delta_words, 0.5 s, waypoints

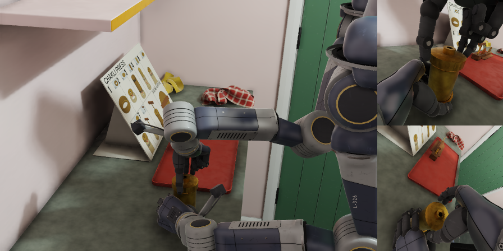R 8 592 919, 0 100 -1, 26 1 97, 74, tips 15 2 124, 24 91 125, 6 91 126, -10 41 64, -22 40 59. L 11 686 921, 26 61 75, 84 23 -49, 58, tips 15 -9 124, 21 -81 125, 4 -85 125, -13 -81 122, -27 -80 109. Base. Camera 1511, 1 44 90, 100 -3 0

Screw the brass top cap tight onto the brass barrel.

R away 1 ccw 60t500500500i500500500m500500500r500499502l501499501 L right 0 tipaway 0 close 15t499483498i500507500m500507499r500503500l500500500
